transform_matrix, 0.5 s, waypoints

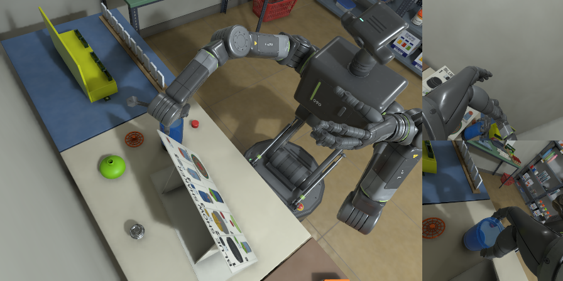R 575 -318 928, 0 0 -100, -83 -56 0, 80, tips 15 0 124, 24 95 126, 6 94 126, -10 42 56, -22 42 51. L 467 66 1297, 28 -96 9, -96 -28 -2, 96, tips 15 12 123, 21 -106 124, 4 -106 125, -13 -107 122, -28 -104 102. Base. Camera 934 136 1723, -43 -33 -84, -73 67 11
right matrix: 0.556 -0.831 -0.004 0.575 -0.831 -0.556 0.000 -0.318 -0.002 0.003 -1.000 0.928; gripper: 0.080; thumb: 0.015 0.000 0.124; index: 0.024 0.095 0.126; middle: 0.006 0.094 0.126; ring: -0.010 0.042 0.056; little: -0.022 0.042 0.051
left matrix: -0.040 -0.959 0.281 0.467 0.082 -0.283 -0.955 0.066 0.996 -0.015 0.090 1.297; gripper: 0.096; thumb: 0.015 0.012 0.123; index: 0.021 -0.106 0.124; middle: 0.004 -0.106 0.125; ring: -0.013 -0.107 0.122; little: -0.028 -0.104 0.102
base: 0.000 0.000 0.000

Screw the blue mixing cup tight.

right matrix: 0.915 -0.404 -0.005 0.575 -0.404 -0.915 -0.002 -0.318 -0.003 0.004 -1.000 0.947; gripper: 0.096; thumb: 0.015 -0.011 0.123; index: 0.024 0.105 0.125; middle: 0.006 0.105 0.126; ring: -0.010 0.040 0.065; little: -0.022 0.040 0.058
left matrix: -0.041 -0.959 0.281 0.467 0.082 -0.284 -0.955 0.066 0.996 -0.017 0.090 1.296
